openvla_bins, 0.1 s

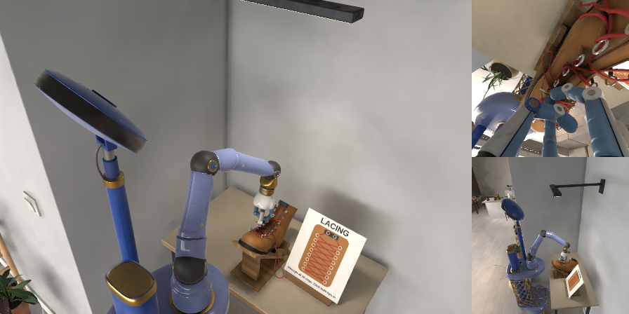R 97 277 1601, -16 90 40, 78 37 -50, 14, tips 0 28 100, 9 3 134, -7 3 133. Base. Camera 2174, 2 -82 -57

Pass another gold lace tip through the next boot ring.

135 129 128 134 131 124 0 128 128 128 128 128 128 128 128 128 128 128 128
